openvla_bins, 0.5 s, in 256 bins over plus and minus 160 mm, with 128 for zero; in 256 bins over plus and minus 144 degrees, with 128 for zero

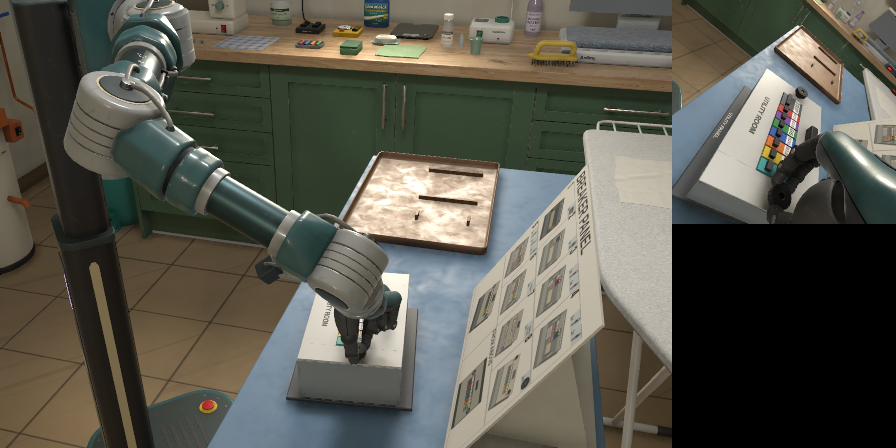R 28 171 935, 1 87 49, 26 -47 84, 17, tips 15 32 123, 24 64 125, 6 65 125, -10 41 57, -22 41 52. Base. Camera 695, -1 -88 -48

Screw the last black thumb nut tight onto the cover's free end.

127 127 129 129 161 146 5 128 128 128 128 128 128 128 128 128 128 130 127 128 128 128 128 128 128
